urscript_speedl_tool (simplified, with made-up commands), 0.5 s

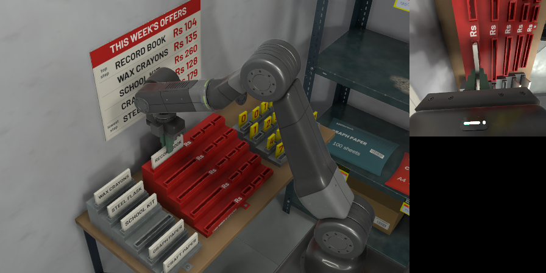R -110 954 1022, 1 100 0, 76 0 -65, 7. Base. Camera 1129, 0 67 75, 100 0 0

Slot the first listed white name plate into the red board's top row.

speedl(in_tool([-0.001, 0.001, 0.003, 0.00, 0.00, 0.00]), a=5)
rq_move(204)
set_base([0.000, 0.000, 0.000])
